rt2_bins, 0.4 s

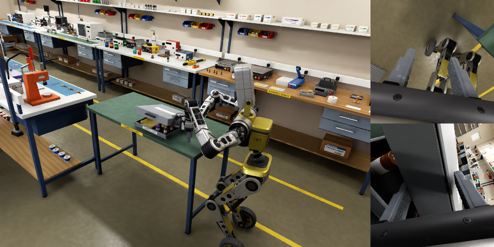R 595 -52 125, 97 -17 -20, 15 -27 95, 64. L 291 339 251, 0 0 -100, 26 -97 0, 51. Base. Camera -231 1607 1019, 36 -82 -44, -90 -42 5

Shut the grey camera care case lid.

0 128 130 122 123 129 128 106 128 128 128 128 128 128 138 128 128 128
